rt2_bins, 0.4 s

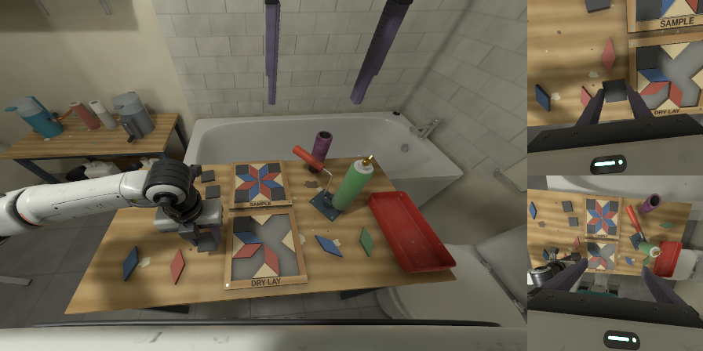R 432 -84 430, 0 0 -100, 0 -100 0, 128. L 325 157 76, 0 1 -100, 12 -99 -1, 53. Base. Head 0 50. Camera 147 0 563, 64 0 -77, 0 -100 0

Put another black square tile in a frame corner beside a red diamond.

0 128 128 128 128 128 128 0 93 73 113 127 128 121 160 128 128 128 128 128
